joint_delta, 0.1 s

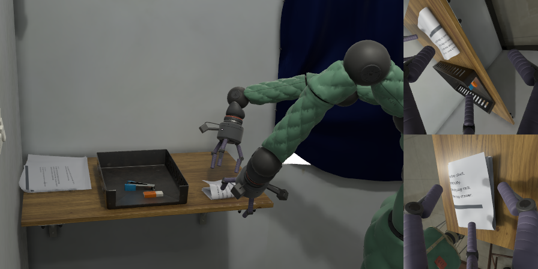R joints -11 48 41 21 12 72 118, 667 62 928, -8 51 -86, 93 -27 -25, 83. L joints 26 12 15 117 -117 -28 139, 508 250 932, 50 -50 -71, -50 50 -71, 102. Torso joints 182. Camera -119 1610 1591, 47 -83 -30, -86 -50 4

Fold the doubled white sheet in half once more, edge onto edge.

R457518482500429526459499 L502500497501493497505500
